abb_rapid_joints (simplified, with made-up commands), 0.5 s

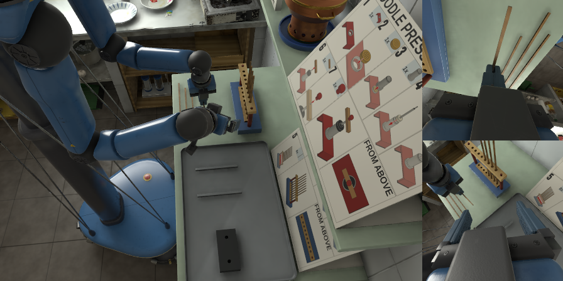R joints 18 -12 131 41 -96 -55, 425 -171 237, 46 54 -70, 77 -64 1, 94. L joints -31 3 96 -8 -102 -63, 411 53 71, 3 15 -99, -100 4 -3, 4. Torso joints 831. Base. Camera 278 -732 978, 11 55 -83, 97 -23 -2
T_ROB_R: MoveAbsJ [17.5,-12.4,131.3,41.2,-95.7,-54.8], v10, fine, tool0;
T_ROB_R: g_MoveTo 93.8;
T_ROB_L: MoveAbsJ [-31.1,3.3,96.3,-8.4,-102.2,-62.8], v10, fine, tool0;
T_ROB_L: g_MoveTo 3.7;
Set_torso [830.9];
Set_base [0.0,0.0,0.0];

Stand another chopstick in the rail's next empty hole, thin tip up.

T_ROB_L: MoveAbsJ [-19.4,2.7,105.3,8.7,-101.3,-61.4], v150, fine, tool0;
T_ROB_L: g_MoveTo 0.0;
Set_base [0.0,-0.1,0.0];
